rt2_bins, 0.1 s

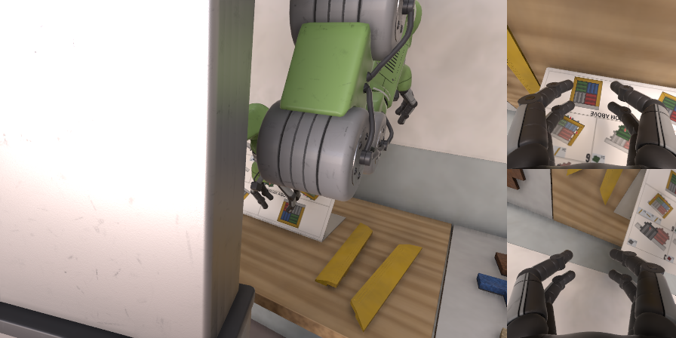R 536 -323 1120, 54 -14 -83, -3 98 -19, 54, tips 18 -35 147, 18 35 147, -18 35 146, -18 -35 147. L 469 -84 872, 36 -23 -91, 28 95 -13, 54, tips 18 35 146, 18 -35 146, -18 -35 146, -18 35 146. Base. Camera -344 -194 1227, 93 21 -31, 24 -97 6

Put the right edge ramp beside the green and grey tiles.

0 128 128 128 128 128 128 146 128 128 128 128 128 128 128 128 128 128 128 128 121 107 126 126 130 124 145 128 128 128 128 128 128 128 128 128 128 128 128 128 128 128
